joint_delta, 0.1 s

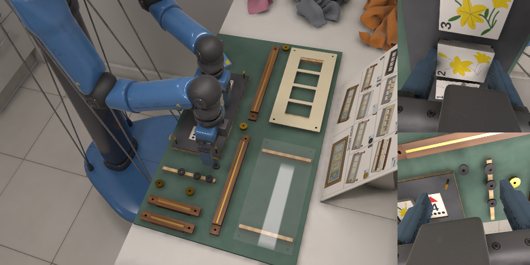R joints 3 5 109 0 -114 -3, 456 -232 120, 0 0 -100, 0 -100 0, 94. L joints -39 7 93 -1 -105 -52, 384 -20 49, -5 7 -100, -100 0 5, 69. Torso joints 741. Base. Camera 725 -796 1074, -28 51 -82, 94 33 -11

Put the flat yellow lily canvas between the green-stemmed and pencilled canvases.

L500500494500506500490 B500500500
